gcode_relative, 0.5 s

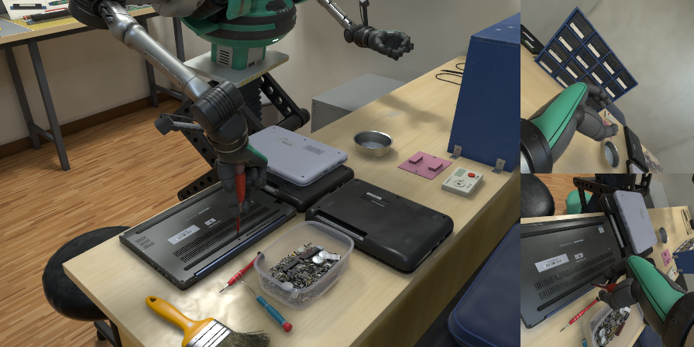R 343 -528 93, 21 -22 -95, -30 91 -28, 10, tips 16 33 124, 23 58 125, 6 56 125, -10 44 56, -22 42 50. L 363 211 207, 37 -93 -2, -93 -36 -3, 42, tips 15 -18 124, 23 -75 126, 6 -75 125, -10 -40 66, -21 -39 60. Base. Camera 765 -1092 584, -47 72 -51, 84 54 -2

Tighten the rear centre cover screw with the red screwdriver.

T1 G91 G1 X-3.2 Y-1.8 Z0.0 A-0.4 B-0.1 C57.8 S0.6
T2 G91 G1 X0.0 Y0.0 Z0.0 A0.0 B0.0 C0.0 S42.0
